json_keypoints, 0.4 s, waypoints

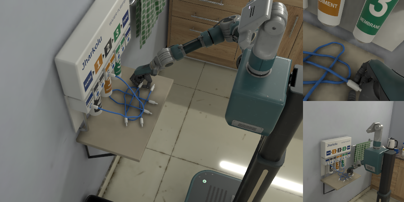R 544 -223 -4, 1 25 -97, 100 -4 0, 9, tips 17 29 106, 18 64 107, 6 43 73, -10 40 66, -21 39 59. Camera 102 870 1436, 20 -57 -80, -94 -34 1
{"arm": {"points": [543.2, -253.2, 112.3, 529.2, -222.8, -3.8, 558.5, -223.9, -3.9], "thumb": [17.2, 29.5, 106.0], "index": [17.6, 64.3, 107.1], "middle": [6.2, 43.4, 73.4], "ring": [-9.9, 40.1, 65.6], "little": [-21.4, 38.9, 59.0]}}

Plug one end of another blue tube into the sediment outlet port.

{"arm": {"points": [543.3, -253.7, 112.2, 533.4, -223.8, -4.0, 554.6, -224.4, -4.1], "thumb": [17.4, 33.7, 106.4], "index": [18.8, 56.6, 108.1], "middle": [6.3, 43.8, 73.6], "little": [-20.9, 39.2, 58.7]}}
